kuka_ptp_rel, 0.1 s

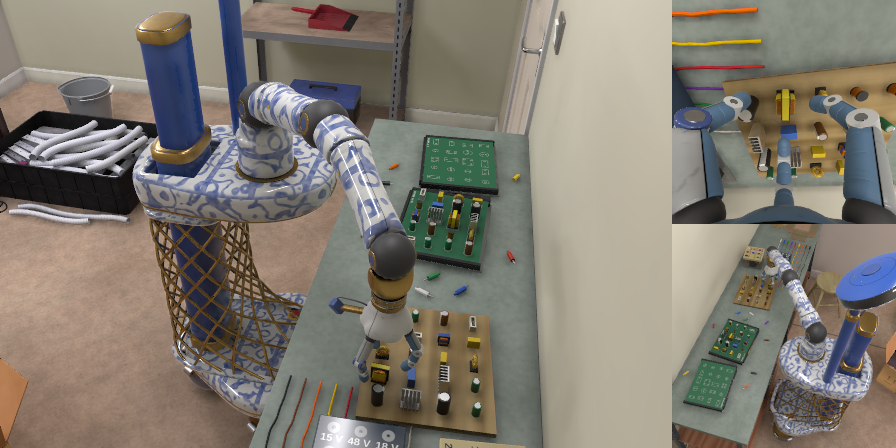R joints 47 67 -16 44 15 71 -117, 446 -507 70, -1 0 -100, 53 85 0, 72, tips 0 -50 147, 35 20 147, -35 20 147. Torso joints 535. Base. Camera 520 -1237 940, -17 78 -61, 97 22 0

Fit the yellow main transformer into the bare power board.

GRIP(52.4)
SET_thumb({thumb_x 0.0, thumb_y 4.6, thumb_z -0.5})
